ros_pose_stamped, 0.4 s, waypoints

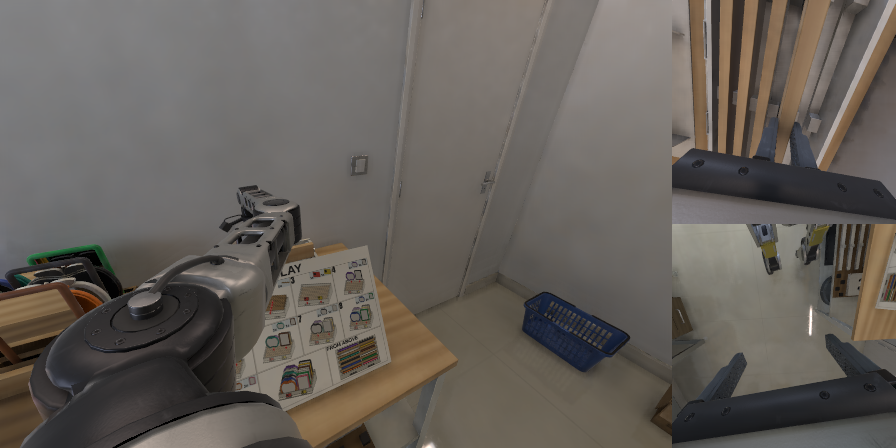R 324 -110 404, 0 0 -100, 0 100 0, 110. L 249 748 146, 0 0 -100, 18 98 0, 18. Base. Head 55 25. Camera 93 76 562, 52 74 -42, 82 -57 0
right_pose: {position: {x: 0.3236, y: -0.1098, z: 0.4041}, orientation: {x: 0.000, y: 1.000, z: 0.001, w: 0.000}}
right_gripper: {position: 0.1100}
left_pose: {position: {x: 0.2488, y: 0.7476, z: 0.1460}, orientation: {x: -0.089, y: -0.996, z: 0.000, w: 0.000}}
left_gripper: {position: 0.0176}
base: {forward: 0.0000, left: 0.0000, turn_left: 0.000}
head: {pan: 0.961, tilt: 0.436}

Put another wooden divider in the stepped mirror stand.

right_pose: {position: {x: 0.3233, y: -0.1095, z: 0.4042}, orientation: {x: 0.000, y: 1.000, z: 0.001, w: 0.000}}
left_pose: {position: {x: 0.2488, y: 0.7476, z: 0.1210}, orientation: {x: -0.089, y: -0.996, z: 0.000, w: 0.007}}
left_gripper: {position: 0.0000}
base: {forward: -0.0001, left: -0.0001, turn_left: 0.000}
head: {pan: 0.949, tilt: 0.435}
